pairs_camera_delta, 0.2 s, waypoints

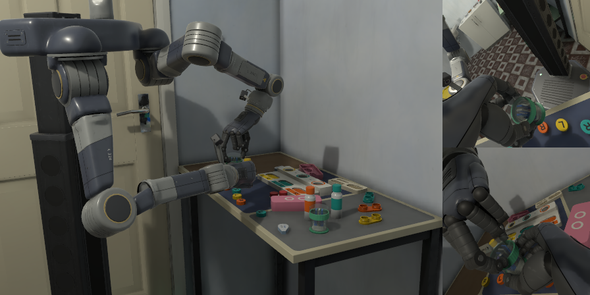R 42 66 1398, -23 6 97, 97 -10 24, 36, tips 15 19 124, 21 70 125, 4 69 125, -13 67 122, -28 67 110. L 46 26 1392, 4 97 22, 87 -14 48, 42, tips 18 -24 123, 23 -83 128, 6 -80 125, -10 -43 56, -22 -42 50. Base. Camera 495, -4 -97 -23

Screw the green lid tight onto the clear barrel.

R: position x=+0 y=+0 z=+0 rotation rx=+0.0 ry=-0.1 rz=+0.2 grip=-15 thumb thumb_x=+4 thumb_y=+43 thumb_z=-16 index index_x=+0 index_y=-25 index_z=-8 middle middle_x=+1 middle_y=-15 middle_z=-5 ring ring_x=+1 ring_y=-8 ring_z=-2 little little_x=+0 little_y=-3 little_z=+0 | L: position x=+0 y=+1 z=-1 rotation rx=+0.8 ry=+14.1 rz=+3.4 grip=-15 thumb thumb_x=+0 thumb_y=-35 thumb_z=-14 index index_x=-1 index_y=+10 index_z=+0 middle middle_x=+0 middle_y=+28 middle_z=-10 ring ring_x=+0 ring_y=+1 ring_z=+0 little little_x=+0 little_y=+0 little_z=+0 | base forward=+0 left=+0 turn_left=+0.0
